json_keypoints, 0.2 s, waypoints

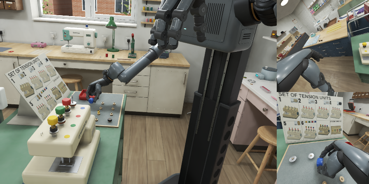R 368 -476 68, 44 26 -86, 34 -93 -11, 12, tips 16 26 123, 25 65 125, 6 45 64, -14 42 56. L 548 258 542, 0 0 -100, -100 0 0, 96, tips 17 13 122, 29 -106 123, 6 -107 125, -18 -107 121. Camera 858 515 597, -59 -70 -40, -78 62 6
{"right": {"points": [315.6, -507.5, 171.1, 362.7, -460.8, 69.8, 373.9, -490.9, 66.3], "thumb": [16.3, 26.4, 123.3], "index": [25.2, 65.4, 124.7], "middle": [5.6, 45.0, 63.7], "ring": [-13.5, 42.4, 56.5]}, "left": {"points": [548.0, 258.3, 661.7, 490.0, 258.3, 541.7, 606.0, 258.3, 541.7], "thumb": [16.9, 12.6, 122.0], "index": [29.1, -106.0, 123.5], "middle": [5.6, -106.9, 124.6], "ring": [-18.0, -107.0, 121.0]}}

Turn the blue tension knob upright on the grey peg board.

{"right": {"points": [307.0, -517.2, 144.9, 365.8, -473.5, 49.3, 372.3, -492.3, 46.8], "thumb": [18.2, 36.9, 121.4], "index": [24.3, 55.8, 121.5], "middle": [5.6, 45.1, 63.6], "ring": [-13.4, 42.4, 56.4]}, "left": {"points": [548.8, 257.8, 661.2, 490.7, 258.0, 541.2, 606.7, 257.6, 541.2]}}
